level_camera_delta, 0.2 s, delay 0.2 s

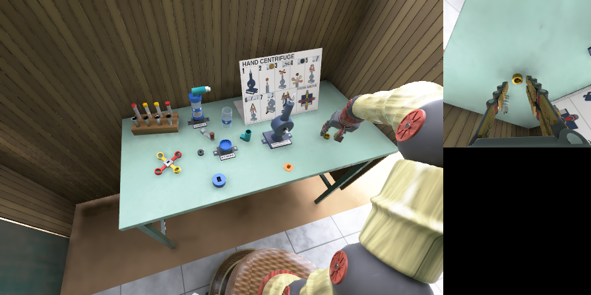R 508 667 565, 19 90 38, -90 0 44, 44. Base. Camera 711, 0 81 58, 100 0 0

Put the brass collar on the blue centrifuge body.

R501517503501500500477
